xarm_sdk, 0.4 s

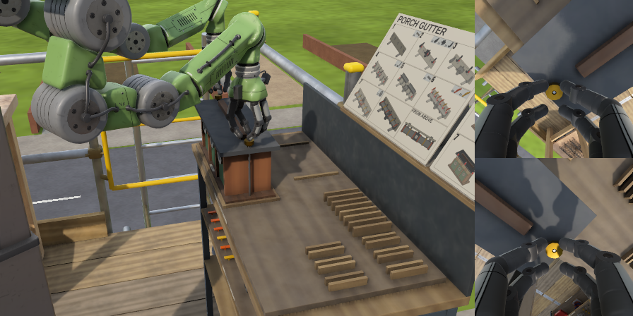R 487 -199 218, 0 0 -100, 16 -99 0, 14, tips 19 -15 146, 18 14 147, -18 15 146, -18 -15 147. L 696 136 217, 0 0 -100, -95 -30 0, 14, tips 18 15 147, 18 -15 146, -18 -15 146, -18 14 147. Base. Camera -339 -980 685, 64 64 -43, 70 -72 -2
right.set_servo_cartesian([486.7, -198.5, 217.8, 179.9, 0.0, 9.3])
right.set_gripper_position(92)
right.move_thumb(18.9, -15.2, 146.4)
right.move_index(18.4, 14.4, 146.5)
right.move_middle(-18.4, 15.0, 146.5)
right.move_ring(-18.4, -14.8, 146.8)
left.set_servo_cartesian([695.5, 136.4, 217.2, 179.9, -0.2, -72.6])
left.set_gripper_position(91)
left.move_thumb(18.0, 14.9, 146.7)
left.move_index(18.4, -14.7, 146.4)
left.move_middle(-18.4, -14.7, 146.4)
left.move_ring(-18.4, 14.4, 146.5)
base.move(0.0, 0.0, 0.0)

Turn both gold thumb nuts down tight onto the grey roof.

right.set_servo_cartesian([486.6, -198.5, 217.8, 180.0, -0.1, 9.1])
right.set_gripper_position(94)
right.move_thumb(18.9, -15.3, 147.2)
right.move_index(18.4, 14.7, 146.6)
right.move_middle(-18.4, 15.1, 147.0)
right.move_ring(-18.4, -15.5, 147.0)
left.set_servo_cartesian([693.3, 138.2, 217.1, 179.8, -0.2, -72.6])
left.set_gripper_position(94)
left.move_thumb(18.0, 14.3, 146.1)
left.move_index(18.4, -15.0, 146.5)
left.move_middle(-18.4, -15.0, 146.5)
left.move_ring(-18.4, 14.8, 146.6)
base.move(-0.1, 0.0, 0.0)
